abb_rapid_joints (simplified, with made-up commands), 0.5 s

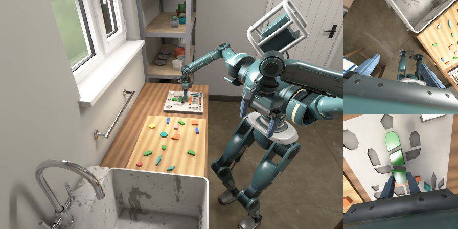R joints 88 118 -113 104 -95 66 21, 176 -596 70, -1 0 -100, -58 -82 1, 33. L joints 149 47 -118 101 -50 101 -132, 381 239 451, 0 0 -100, 0 -100 0, 110. Torso joints 399. Base. Camera 867 614 887, -35 -74 -58, -90 44 -3
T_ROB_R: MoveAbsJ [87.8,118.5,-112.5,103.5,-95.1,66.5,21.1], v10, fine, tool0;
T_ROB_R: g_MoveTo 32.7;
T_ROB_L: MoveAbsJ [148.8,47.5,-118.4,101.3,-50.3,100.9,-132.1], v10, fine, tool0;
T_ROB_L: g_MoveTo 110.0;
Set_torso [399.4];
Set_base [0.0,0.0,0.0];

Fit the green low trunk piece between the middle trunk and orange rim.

T_ROB_R: MoveAbsJ [87.7,118.1,-113.4,103.2,-95.2,65.5,21.2], v10, fine, tool0;
T_ROB_R: g_MoveTo 0.0;
